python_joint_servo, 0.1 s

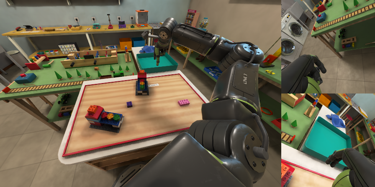R joints 125 72 -112 93 70 -80 56, 511 -486 196, -1 -1 -100, 81 -59 0, 70, tips 15 4 124, 23 89 125, 6 89 125, -10 41 66, -22 40 59. L joints -37 132 22 95 97 -39 46, 548 374 130, -4 -1 -100, -99 -16 4, 33, tips 15 -14 110, 15 -80 111, 6 -44 74, -10 -41 66, -22 -40 59. Torso joints 314. Base. Head -36 45. Camera 87 -48 485, 57 -41 -71, -58 -81 0
right.servo_j([2.175, 1.249, -1.948, 1.616, 1.228, -1.398, 0.971])
right.gripper.move(0.070)
right.move_thumb(0.015, 0.004, 0.124)
right.move_index(0.023, 0.089, 0.125)
right.move_middle(0.006, 0.089, 0.125)
right.move_ring(-0.010, 0.041, 0.066)
right.move_little(-0.022, 0.040, 0.059)
left.servo_j([-0.649, 2.299, 0.379, 1.661, 1.688, -0.680, 0.794])
left.gripper.move(0.033)
left.move_thumb(0.015, -0.014, 0.110)
left.move_index(0.015, -0.080, 0.111)
left.move_middle(0.006, -0.044, 0.074)
left.move_ring(-0.010, -0.041, 0.066)
left.move_little(-0.022, -0.040, 0.059)
torso.move(0.314)
base.move(0.000, 0.000, 0.000)
head.move(-0.623, 0.787)

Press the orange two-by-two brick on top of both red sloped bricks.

right.servo_j([2.184, 1.271, -1.940, 1.609, 1.228, -1.407, 0.938])
right.move_middle(0.006, 0.090, 0.125)
right.move_ring(-0.010, 0.040, 0.066)
right.move_little(-0.021, 0.040, 0.059)
left.servo_j([-0.648, 2.299, 0.379, 1.661, 1.689, -0.681, 0.794])
left.gripper.move(0.034)
left.move_thumb(0.015, -0.013, 0.110)
left.move_index(0.016, -0.081, 0.110)
left.move_ring(-0.010, -0.041, 0.065)
left.move_little(-0.021, -0.040, 0.059)
